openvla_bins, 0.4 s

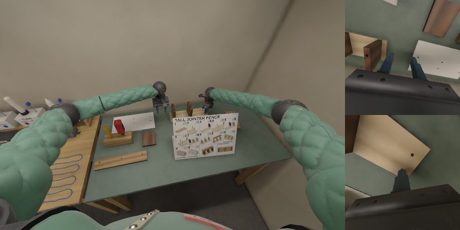R 289 -26 1127, 0 67 74, 55 -62 56, 0. L -82 -29 974, 0 68 74, -98 14 -13, 45. Base. Camera 861, 0 -68 -74

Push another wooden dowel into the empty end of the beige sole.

129 119 121 127 128 128 1 128 128 130 128 128 128 104 128 128 128
